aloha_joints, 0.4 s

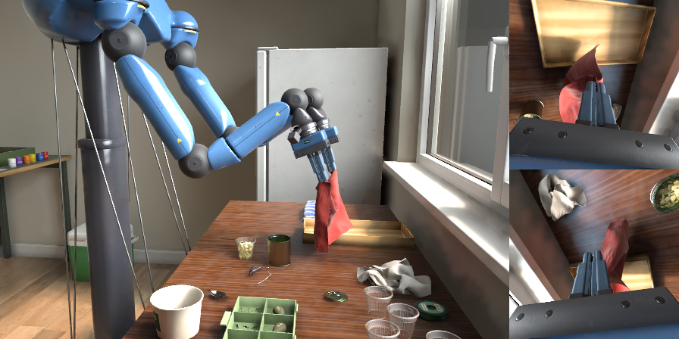R joints -14 24 104 -8 -106 -71, 605 -117 996, 37 -5 -93, -92 14 -38, 2. L joints -18 31 92 -4 -106 -79, 630 52 995, 30 -3 -95, 95 -9 30, 1. Torso joints 693. Base. Camera 619 -1282 1215, -17 97 -17, 98 17 0
[-0.314, 0.548, 1.597, -0.067, -1.842, -1.375, 0.01, -0.245, 0.414, 1.808, -0.147, -1.858, -1.247, 0.02, 0.693, 0.000, 0.000, 0.000]

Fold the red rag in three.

[-0.314, 0.542, 1.588, -0.067, -1.828, -1.374, 0.01, -0.244, 0.408, 1.799, -0.146, -1.843, -1.246, 0.03, 0.736, 0.000, 0.000, 0.000]
